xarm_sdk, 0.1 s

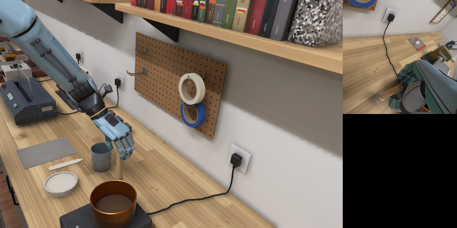R 335 589 193, -3 6 -100, 87 50 0, 50, tips 15 14 124, 21 79 125, 4 79 125, -12 80 122, -27 82 109. Camera 973 231 712, -66 60 -46, 63 77 9
arm.set_servo_cartesian([334.6, 588.8, 192.6, 179.8, -3.9, 119.8])
arm.set_gripper_position(441)
arm.move_thumb(15.3, 14.1, 124.1)
arm.move_index(21.1, 78.8, 125.5)
arm.move_middle(3.8, 78.9, 125.2)
arm.move_ring(-12.5, 80.2, 121.7)
arm.move_little(-27.4, 82.2, 109.4)

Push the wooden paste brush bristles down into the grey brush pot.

arm.set_servo_cartesian([334.4, 588.7, 168.1, 179.7, -3.9, 119.7])
arm.set_gripper_position(444)
arm.move_index(21.0, 79.0, 125.5)
arm.move_middle(3.8, 79.1, 125.2)
arm.move_ring(-12.5, 80.3, 121.7)
arm.move_little(-27.2, 82.7, 109.3)
